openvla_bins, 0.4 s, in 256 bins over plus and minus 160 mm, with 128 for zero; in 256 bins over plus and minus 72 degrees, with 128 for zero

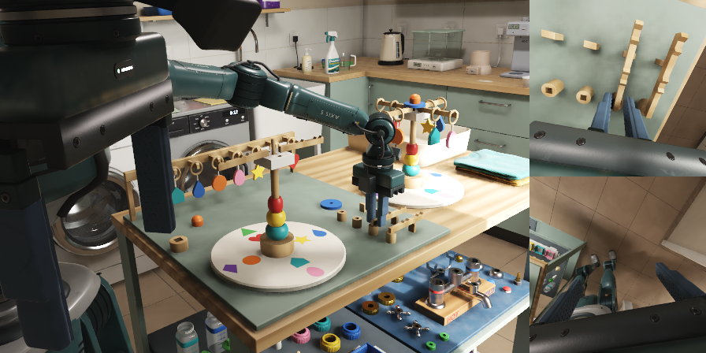R -87 47 280, 5 94 34, -23 34 -91, 110. L 252 95 1098, 5 94 34, 60 25 -76, 20. Base. Camera 1372, -5 -94 -34

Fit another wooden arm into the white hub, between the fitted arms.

128 128 128 128 128 128 255 128 128 128 128 128 128 0 128 128 128
